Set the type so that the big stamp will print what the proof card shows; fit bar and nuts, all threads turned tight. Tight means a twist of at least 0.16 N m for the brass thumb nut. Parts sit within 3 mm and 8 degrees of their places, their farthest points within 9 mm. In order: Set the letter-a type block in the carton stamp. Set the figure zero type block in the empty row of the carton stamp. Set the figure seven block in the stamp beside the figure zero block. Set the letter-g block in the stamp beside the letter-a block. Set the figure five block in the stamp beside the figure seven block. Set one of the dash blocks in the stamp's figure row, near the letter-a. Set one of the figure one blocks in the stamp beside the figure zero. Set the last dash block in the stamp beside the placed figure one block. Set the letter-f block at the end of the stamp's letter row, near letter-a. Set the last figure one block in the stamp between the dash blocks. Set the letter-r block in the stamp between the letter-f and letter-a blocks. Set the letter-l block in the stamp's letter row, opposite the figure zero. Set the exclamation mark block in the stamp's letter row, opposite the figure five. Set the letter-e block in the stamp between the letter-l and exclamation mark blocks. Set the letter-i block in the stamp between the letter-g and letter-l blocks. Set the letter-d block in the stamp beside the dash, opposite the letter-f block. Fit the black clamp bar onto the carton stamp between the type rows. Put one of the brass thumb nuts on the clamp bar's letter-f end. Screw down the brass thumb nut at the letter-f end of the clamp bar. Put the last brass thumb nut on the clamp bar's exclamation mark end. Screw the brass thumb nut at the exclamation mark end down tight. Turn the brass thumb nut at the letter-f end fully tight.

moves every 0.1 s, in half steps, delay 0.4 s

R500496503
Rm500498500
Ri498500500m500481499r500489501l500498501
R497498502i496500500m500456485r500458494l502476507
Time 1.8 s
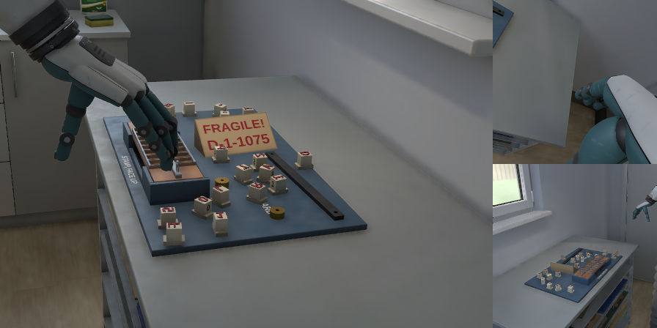C524 R467572422500600500600500507096t515488623i521606624m504606625r487607622l472604602e387477384

Ri495500500m502445462r502437467l506446496
Rm502460456r503450448l507439468
Ri498500500l505462455
Rl501489465
Rm500499494l500500486
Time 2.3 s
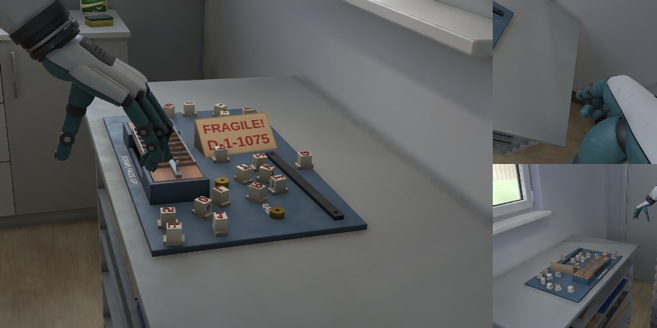C524 R467572422500600500600500507086t515488623i518605624m504572617r487576620l473589608e387477384

Rm500500495r500501495l501500495
Rl501501497
R502494499499500498500l500501497
R503492495l500501499
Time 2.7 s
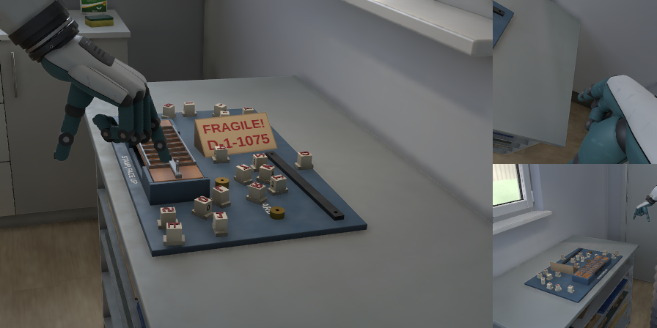C524 R467572422500600500600500507072t515488623i515605624m506543578r490539571l478538563e387477384

R507486487499502496500
R510484480498504494500
R512480473495504491500
R512476467495504491500
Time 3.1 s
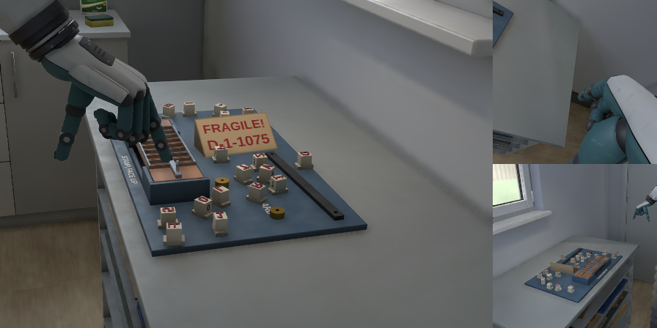C524 R467572422500600500600500507072t515488623i515605624m506544574r490540566l479539560e387477384

R513472462496504488500
R515470455496506488500
R513470449493508488500
R514468443493508488500
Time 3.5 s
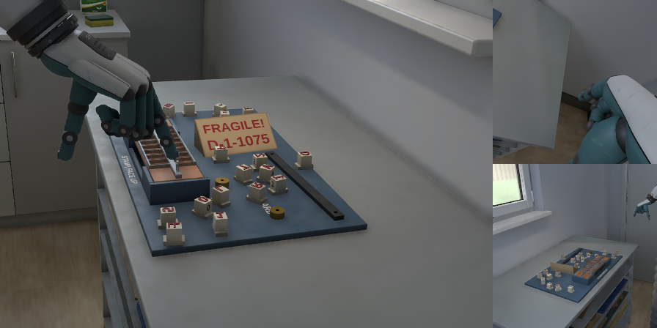C524 R470569416505600497600495505072t515488623i515605624m506544574r490541566l479539560e383479380

R511470440493508488500
R509470437494508489500
R506474437493510491500
R504478433494510492500
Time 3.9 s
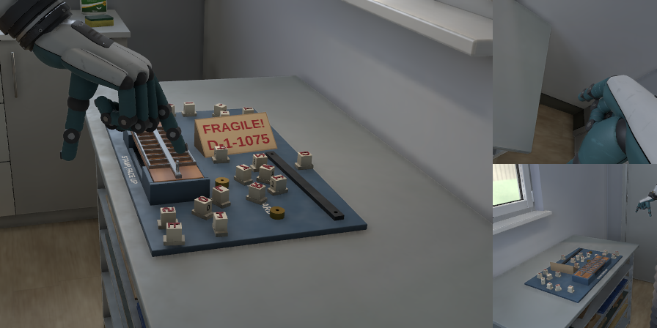C524 R473564407512599494599488501072t515488623i515606624m506544574r490541566l479539560e378483376

R501484433494510492500
R496492437496510495500
R495500442496508498500
R495506448497506500500
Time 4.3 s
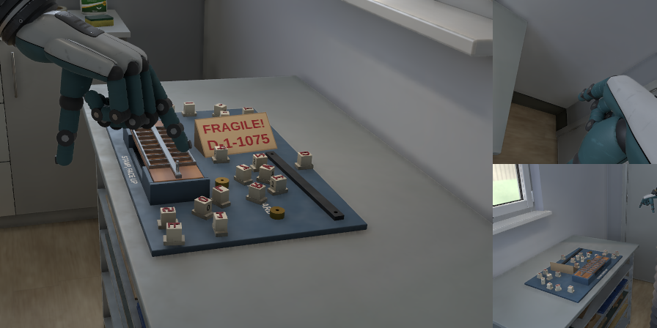C524 R475558392519597488598480495072t515488623i515606624m506544574r490541566l479539560e368496369

R494512457498504501500
R494520467500504503500e484608502
R495528478501500504500e497606512
R499534488503496508500e503604520
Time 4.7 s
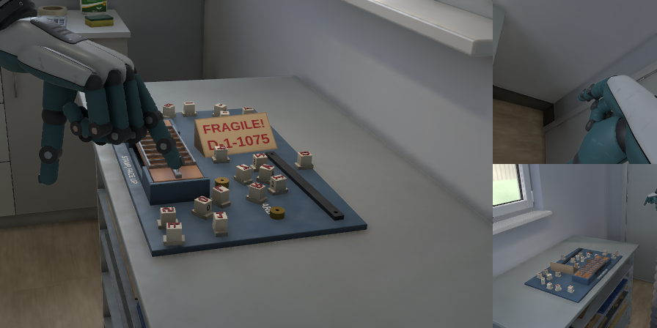C524 R474558381521597485597478491072t515488623i515606624m506544574r490541566l479539560e363507366

R503536500506492508500
R509540511506490508500
R515544522506488508500
R521542530506484508500
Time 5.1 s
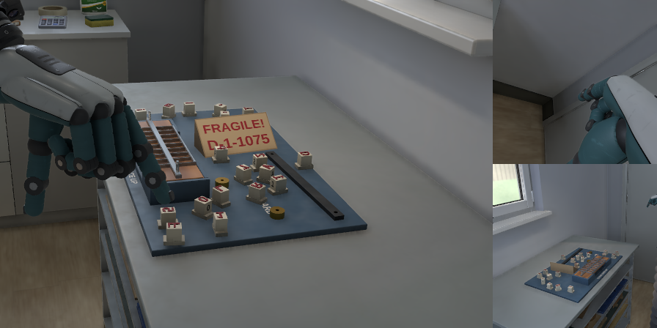C524 R473563374518597486597480490072t515488623i515606624m506544574r490541566l479539560e361527366

R528540539506482508500
R534538547507480509500
R541536555507476509500
R545532564508474507500
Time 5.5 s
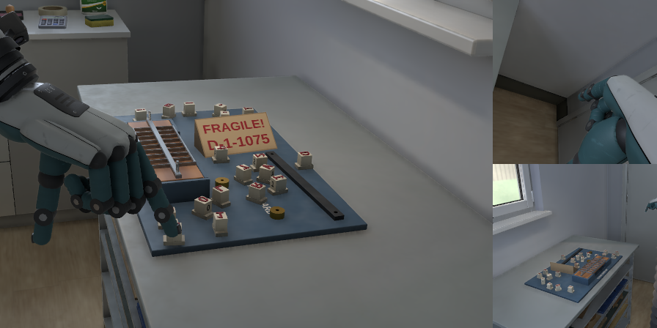C524 R475573377513599493599487498072t515488623i515606624m506544574r490541566l479539560e368551376

R548528574508472507500
R550522586505468506500
R551514597505464506500
R550506608505462506500
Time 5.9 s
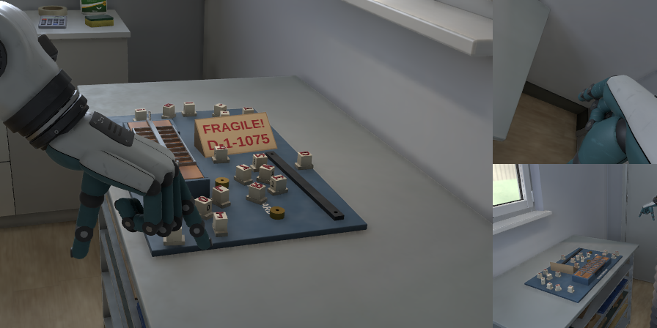C524 R483581387508600500599492513072t515488623i515606624m506544574r490541566l479539560e381564391

R547498618504460505500
R544490623502458503500
R537482628501458502500
R531474630501456502500
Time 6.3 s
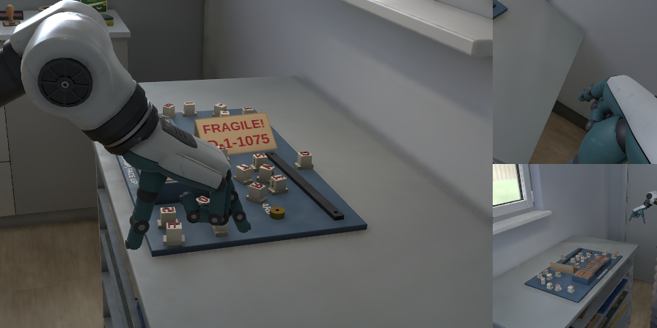C524 R493585406502600506593496535072t515488623i515606624m506544574r490541566l479539560e398567408

R524468631500456500500
R517462629499454498500
R511460624499456498500
R506458617499458498500
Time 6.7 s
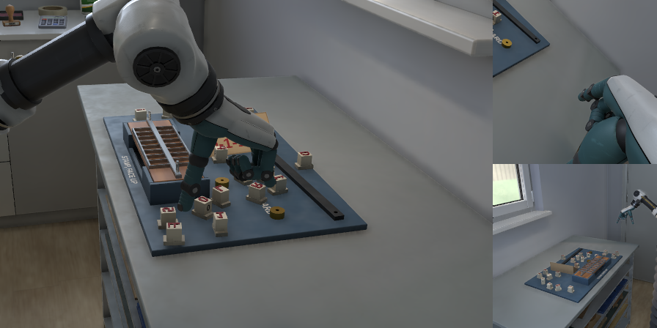C524 R502583430498600507579497561072t515488623i515606624m506544574r490541566l479539560e412562427

R501456611498460497500
R495456601496462495500
R491458591496464495500
R488460581498468497500
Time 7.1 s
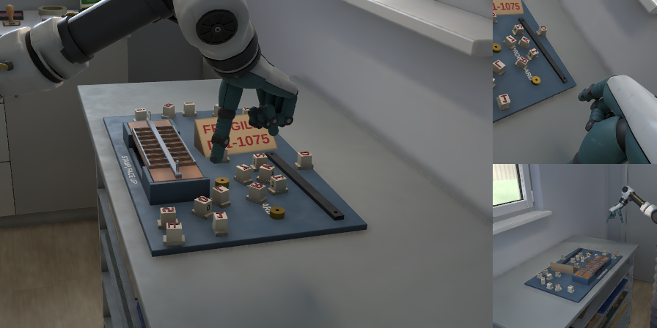C524 R505577452497600506560497580072t515488623i515606624m506544574r490541566l479539560e420555439

R487464571498472497500
R487468558498476497500
R489474547496482498500
R490480536497486500500
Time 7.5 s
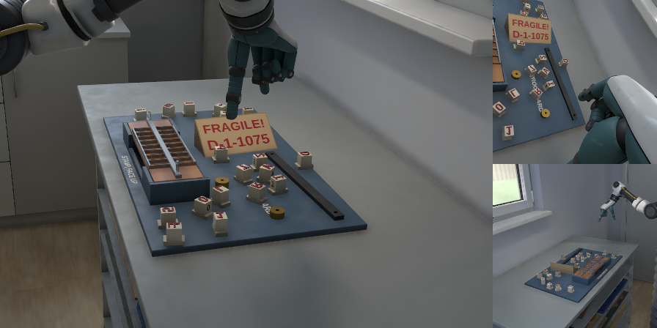C524 R505569471498600503537498593072t515488623i515606624m506544574r490541566l479539560e425546451

R491484527499490498500
R494490515
hold
R497496502500498500500
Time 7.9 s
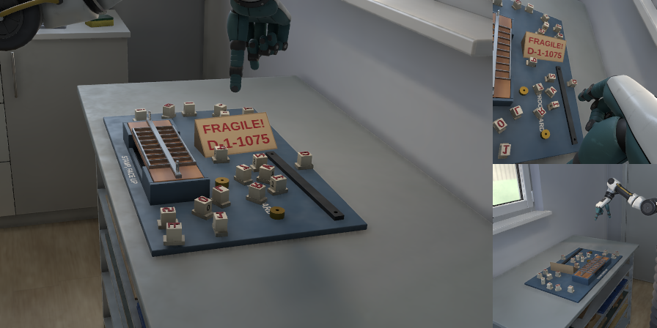C524 R504564482499600500523500597072t515488623i515606624m506544574r490541566l479539560e426539459

hold
hold
hold
hold
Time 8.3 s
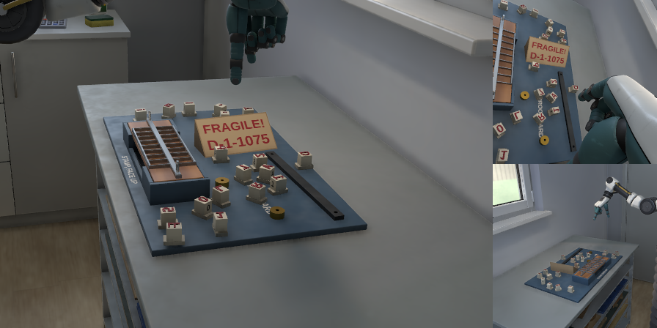C524 R503563485500600500519500598072t515488623i515606624m506544574r490541566l479539560e427537461

hold
R492494503
hold
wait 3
B500500504
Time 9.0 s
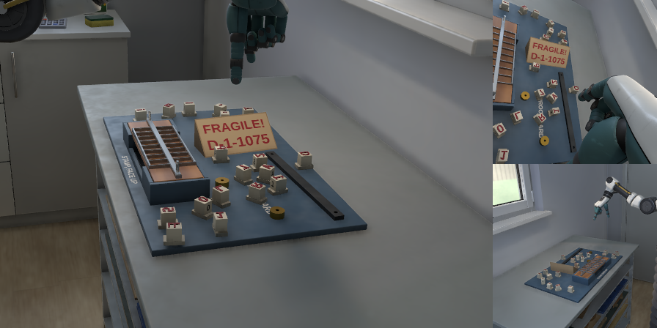C524 R503562485500600500519500598072t515488623i515606624m506544574r490541566l479539560e427537461

B501499511
B502499521
B503499530
B503498538
B503498546
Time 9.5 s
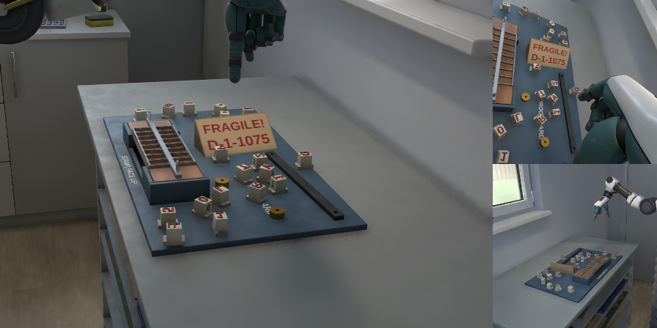C524 R503562486500600500518500598072t515488623i515606624m506544574r490541566l479539560e427538461

B504498553
B505497561
B506496566
B506497571
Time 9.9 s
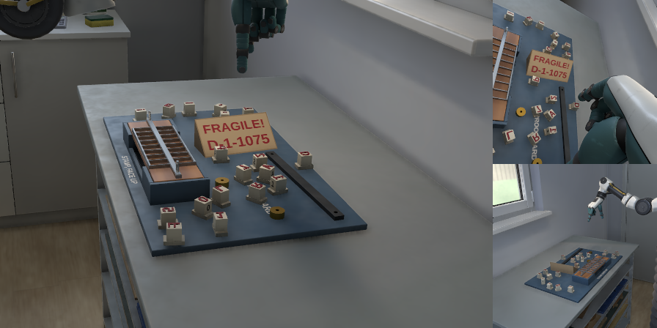C524 R504562501500600500508500600072t515488623i515606624m506544574r490541566l479539560e430538468

B506497576
B506497579
B507496582
B507496583
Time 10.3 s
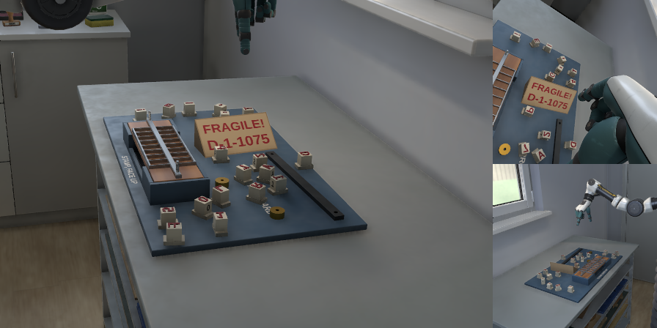C524 R502562529500600500490500599072t515488623i515606624m506544574r490541566l479539560e435538482

B507496585
B507496583
R496496501 B507496583
B506497579
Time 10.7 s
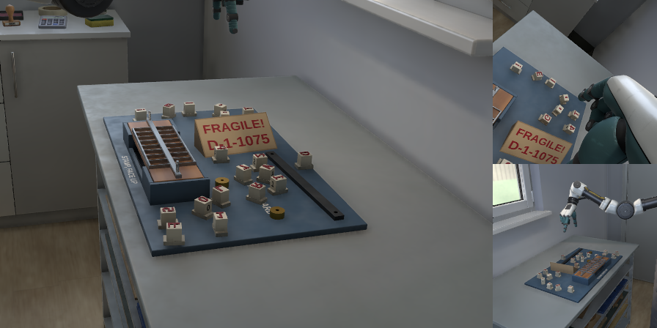C524 R489562569500600500464500593072t515488623i515606624m506544574r490541566l479539560e438538509

B506497575
B506497571
B506497566
B505497559
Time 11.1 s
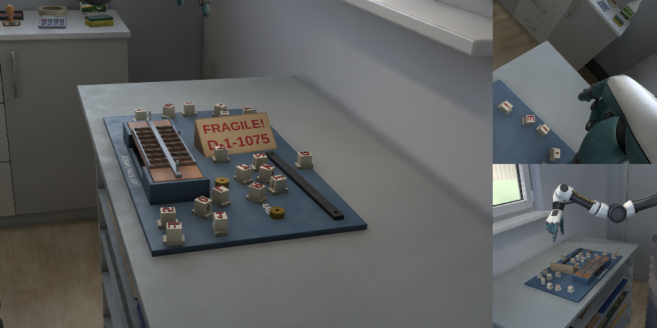C524 R473562598500600500445500583072t515488623i515606624m506544574r490541566l479539560e435538525

B504497552
B503498546
B503499538
B503499529
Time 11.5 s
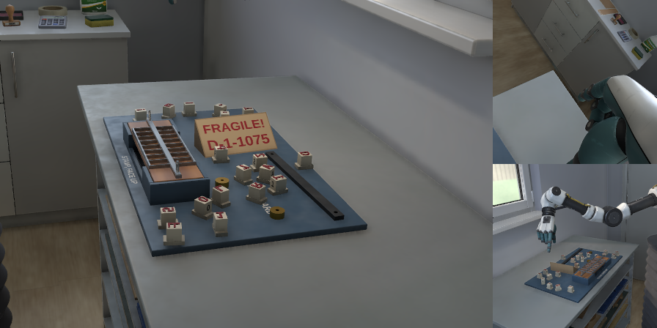C524 R448562624500600500427500569072t515488623i515606624m506544574r490541566l479539560e427538546

B502499520
B501499512
hold
hold
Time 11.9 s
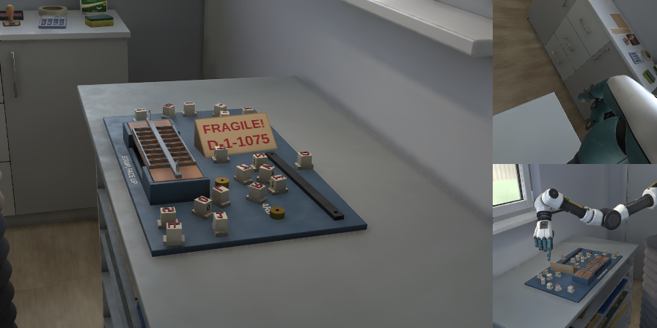C524 R435562633500600500420500561072t515488623i515606624m506544574r490541566l479539560e422538554

hold
hold
hold
R511498489t500510502i500490502
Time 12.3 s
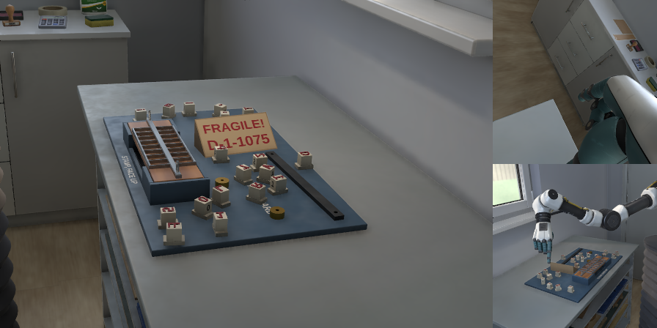C524 R431562636500600500419500558072t515488623i515606624m506544574r490541566l479539560e420538557

R527502473t500512501i500489501
R550512453t500513501i500486501
R564524439500498500500t500511500i500489500
R574536432t500511500i500488500
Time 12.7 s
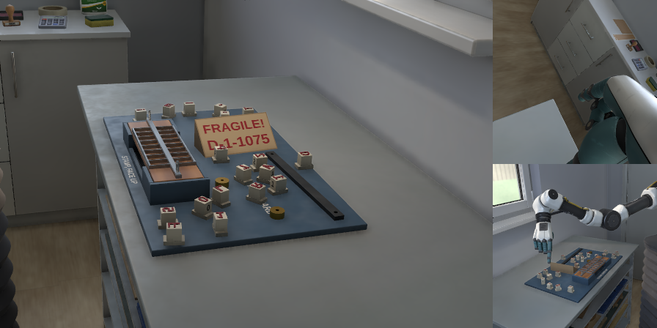C524 R431562636500600500419500558071t515488623i515605624m506544574r490541566l479539560e420538557

R576542428500496500500t500511500i500488500
R574548426t500510500i500495500
R573550427500496500500t500503500i500495500
R573554427500496500500t500502500
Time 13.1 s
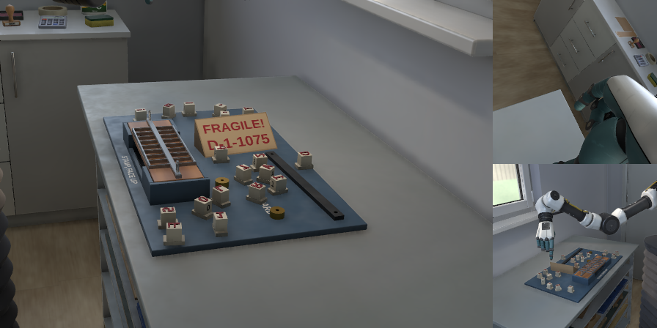C524 R441566627500600500418500558046t515504625i515587626m506544574r490541566l479539560e426545553

R571554429499496498500t500502500
R570554427499496498500t500503500
R570554427500496500500t500505499i500493499r500500499l500500499
R571552429500496500500t500500499i500499500
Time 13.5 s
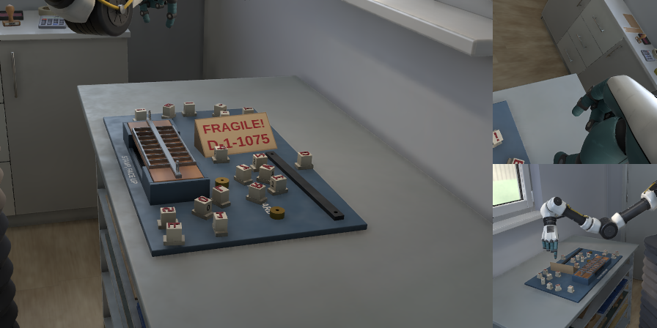C524 R457576612500600500417500556032t515514625i516578626m506544574r490541566l479539560e437555542

R571552429500496500500t500501500r500499500
R571550426500496500500t500499500
R571548422500496500500i499501500
R570542417500496500500l500500501
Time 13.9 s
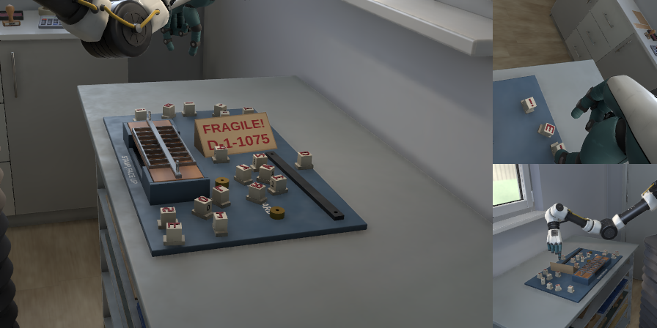C524 R471587598500600500415500553026t515518624i516574625m506543574r490541566l479539560e447562529

R566536412500496500500r500501500
R565528408499496498500
R561520406499496498500
R559512403500496500500
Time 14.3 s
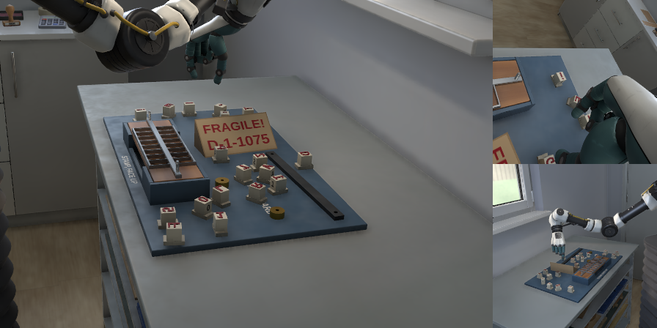C524 R487599581500600500414500551028t515517624i515576625m506543574r490540566l479539559e457563514

R556508397500496500500
R554502394500494500500
R552500395
R549502398500496500500
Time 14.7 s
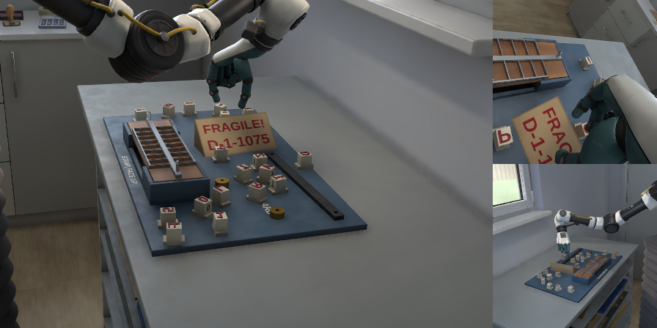C524 R498604565500600500413500549028t515517624i515576625m506543574r490540566l479539560e463562504

R547510404500496500500
R535524424
R522536450
R507540477499498498500
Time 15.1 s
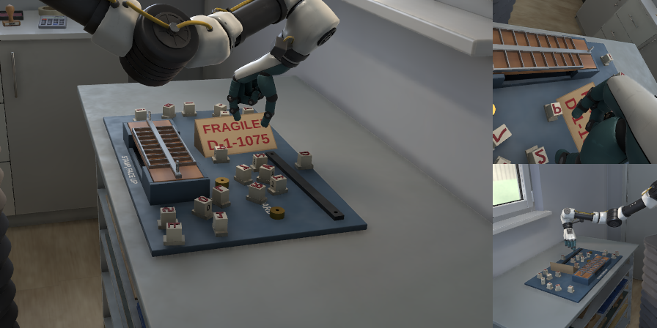C524 R509605544500600500411500546028t515517624i515576625m506543574r490541566l479539560e470557489

R501536492
R496522501
hold
hold
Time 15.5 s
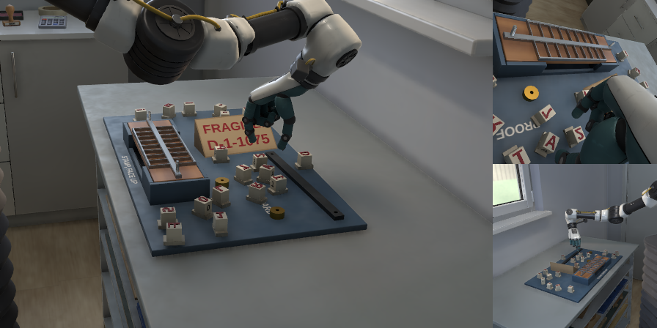C524 R516612530500600500410500544028t515517624i515576625m506543574r490540566l479539560e472554483

hold
hold
R496496498
R499504498500502500500t500505500i500495500
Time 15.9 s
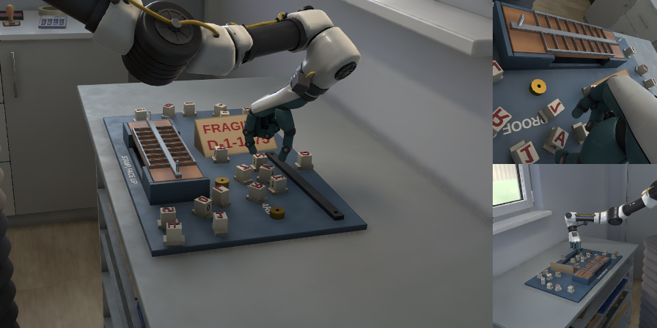C524 R516615530500600500410500544028t515517624i515576625m506543574r490541566l479539560e471555485

R503518500500504500500
R501530502i500495500
R500534503500502500500t500504500i500495500
R496528501i500495500
Rt500503500i500494500
Rt500503500i500494500
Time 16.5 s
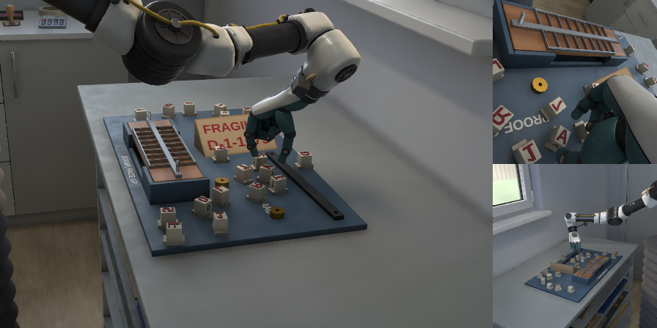C524 R517617530500600500411500545023t515520624i515573625m506543574r490541566l479539560e471556487

Rt500503500i500494500
Rt499504500i500494500
R496496498i500494500
Rt500502500i500496499
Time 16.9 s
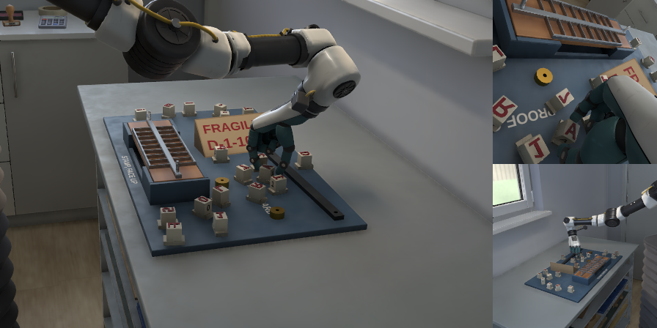C524 R517624531500600500411500546016t515524624i515567626m506543574r490541566l479539560e470556493

Rt501507498i501492497m500500499r500500498l500500498
Rt502513496i502487495m501500497r500500497l501500497
Rt502515496i503487495
Rt501515496i502486495m500500497r500500497l501501497
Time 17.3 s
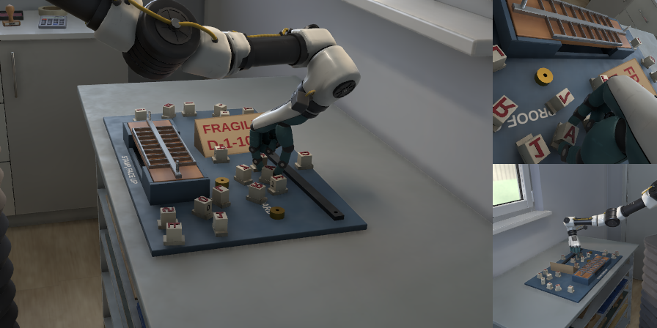C524 R517623531500600500411500546011t515526624i515562626m506543574r490541566l479539560e470556493

Rm500500497r500500497
Rm500500497l500500498
Rm500500497r500500497l500500498
hold
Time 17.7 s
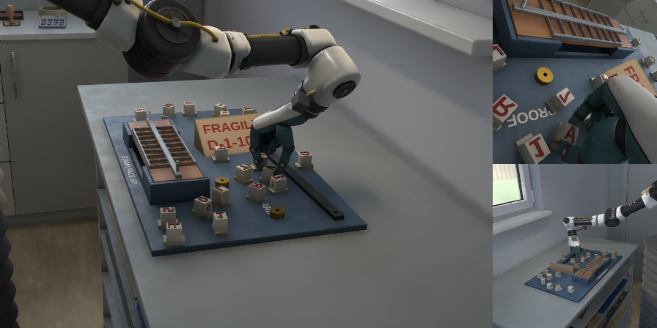C524 R517624531500600500411500546010t515527624i516560625m507544572r490540564l479539557e470556493

R493494498m500500497r500500497l500501498
R492492499
Rt502515496i502487496m500500497r499501498l500501498
hold
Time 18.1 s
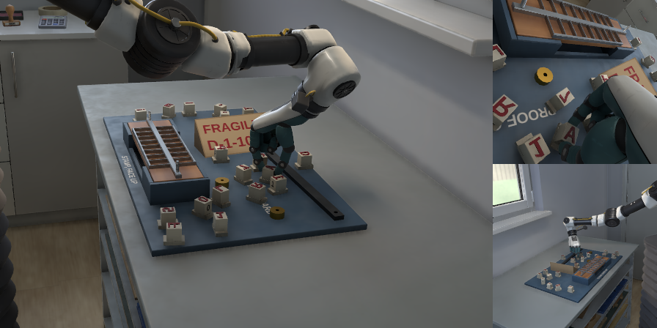C524 R517624531500600500411500546010t515527624i516560625m507544568r491540560l479540554e470556493

hold
Ri502486495m500501498r500501499l500501499
R496492498
R496476498
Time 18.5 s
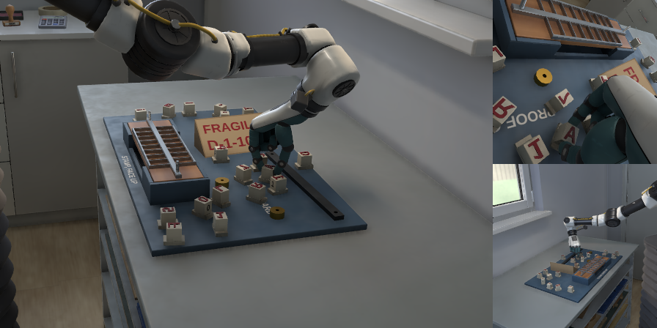C524 R517623531500600500411500546010t515527624i515561625m507544565r490541557l479541552e470556492

R496456498r500502499
R493430498
R490412500500502500500
R476410514500508500500
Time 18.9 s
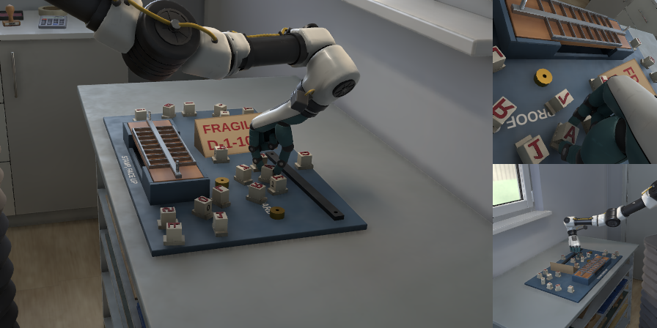C524 R517623531500600500411500546010t515527624i515561625m507545563r490542556l478542551e470556492

R458424531500514500500
R434448549500524500500
R417468563501530502500
R404484573501534502500
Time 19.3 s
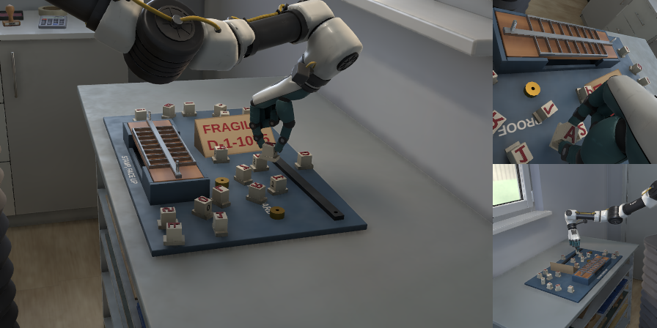C524 R516607532500600500412501547010t515527624i515560625m507545562r490543556l478542551e473553480

R404492575501534502500
R404496575501536502500
R406498574501540502500
R408498565502548499500
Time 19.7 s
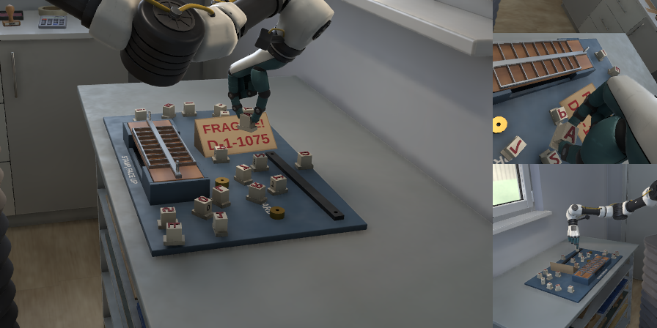C524 R501600543501600499422501562010t515527624i515560625m507545562r490543556l478542551e473551469

R416498551502558499500
R433498528500566500500
R452498507501570502500
R472498487501570502500
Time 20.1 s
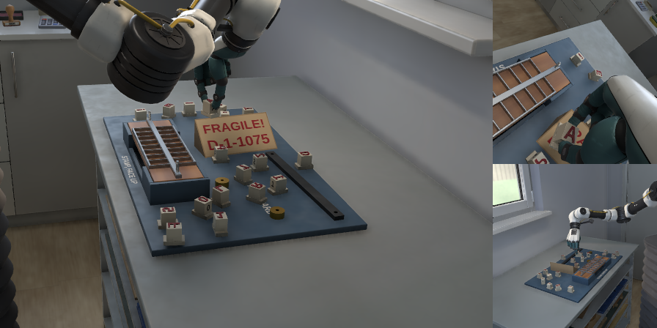C524 R485600557500600499438501578010t515527624i515560625m507545562r490543556l478542551e470556468

R486496473502570499500
R496496462500570500500
R499498457500570500500
R501498456500570500500
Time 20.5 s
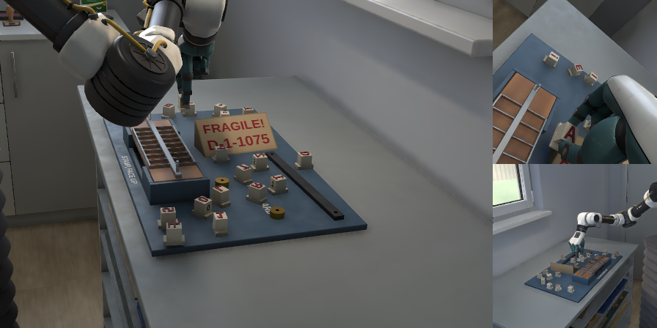C524 R473600561500600499484501599010t515527624i515560625m507545562r490543556l478542551e463563460

R502498458500572500500
R502498458500572500500
R504498456500572500500
R504498456499572498500
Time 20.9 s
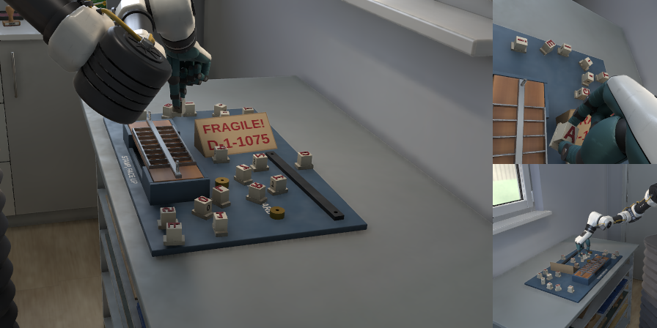C524 R473600554500600500524500597010t515527624i515560625m507545562r490543556l478542551e464558451

R504500456497572500500
R502506458498570501500
R502514460498564501500
R501528472497546500500
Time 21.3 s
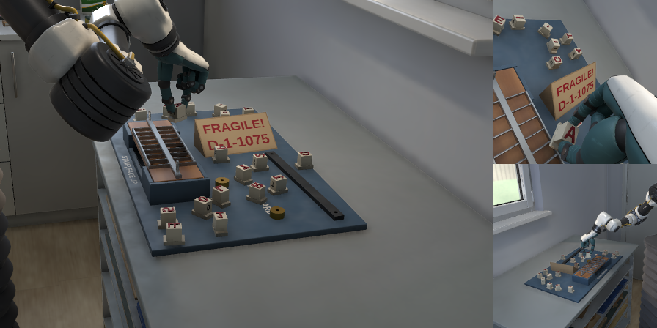C524 R474600545500600501567500574010t515527624i515560625m507545562r490543556l478542551e458562446

R499540486497526500500
R499540496
R498534501
R498520501
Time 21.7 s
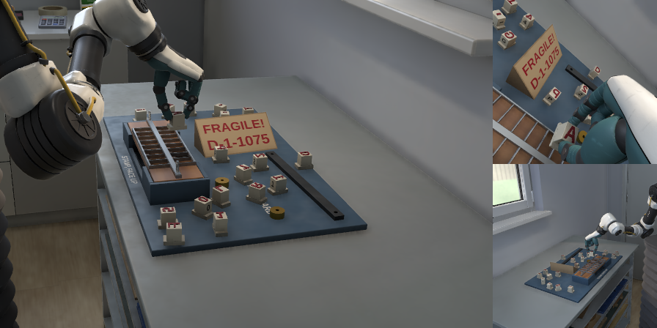C524 R474603535500600501594500535010t515527624i515560625m507545562r490543556l478542551e437582452

hold
hold
hold
hold
